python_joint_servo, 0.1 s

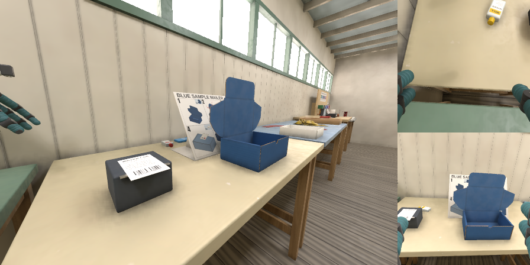R joints -11 49 64 142 -61 49 -123, 350 -320 1112, 77 64 -7, 64 -76 13, 126, tips 0 -75 146, 12 74 147, -12 74 147. L joints 23 90 10 82 -68 75 -137, 513 507 953, 41 -39 -83, -69 -72 0, 114, tips 0 66 146, 12 -65 147, -12 -65 147. Torso joints 412. Base. Camera 192 9 998, 98 9 -17, 9 -100 0
right.servo_j([-0.189, 0.852, 1.123, 2.474, -1.056, 0.849, -2.144])
right.gripper.move(0.126)
right.move_thumb(0.000, -0.075, 0.146)
right.move_index(0.012, 0.074, 0.147)
right.move_middle(-0.012, 0.074, 0.147)
left.servo_j([0.407, 1.577, 0.182, 1.432, -1.190, 1.314, -2.384])
left.gripper.move(0.114)
left.move_thumb(0.000, 0.066, 0.146)
left.move_index(0.012, -0.065, 0.147)
left.move_middle(-0.012, -0.065, 0.147)
torso.move(0.412)
base.move(0.000, 0.000, 0.000)

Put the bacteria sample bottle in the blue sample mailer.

right.servo_j([-0.188, 0.851, 1.123, 2.474, -1.054, 0.850, -2.146])
left.servo_j([0.405, 1.578, 0.183, 1.433, -1.189, 1.314, -2.383])
left.move_thumb(0.000, 0.066, 0.145)
left.move_index(0.012, -0.065, 0.146)
left.move_middle(-0.012, -0.065, 0.146)
base.move(0.046, -0.034, -0.008)
